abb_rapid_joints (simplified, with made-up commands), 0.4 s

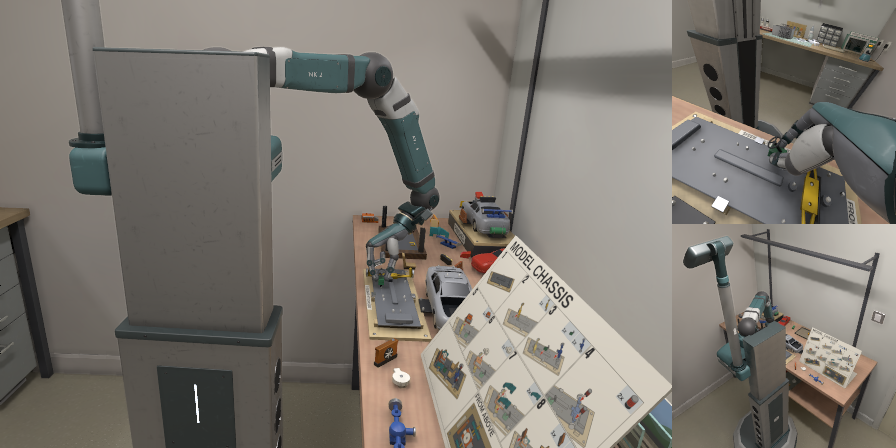R joints 56 81 72 70 -136, 247 -335 54, -48 -4 -88, -2 100 -3, 2, tips 16 36 124, 16 60 125, 6 45 63. Torso joints 835. Base. Camera -805 -270 539, 95 5 -32, 6 -100 3
MoveAbsJ [55.7,81.2,72.1,70.5,-136.4], v10, fine, tool0;
g_MoveTo 1.6;
Set_thumb [16.0,35.9,124.1];
Set_index [15.7,60.1,124.9];
Set_middle [6.5,45.0,62.8];
Set_torso [834.8];
Set_base [0.0,0.0,0.0];

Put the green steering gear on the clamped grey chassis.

MoveAbsJ [56.2,81.6,71.8,70.0,-137.2], v20, fine, tool0;
g_MoveTo 0.0;
Set_thumb [17.0,44.3,121.1];
Set_index [17.2,49.5,121.1];
Set_middle [6.4,44.5,63.0];
Set_base [-0.1,0.0,0.0];
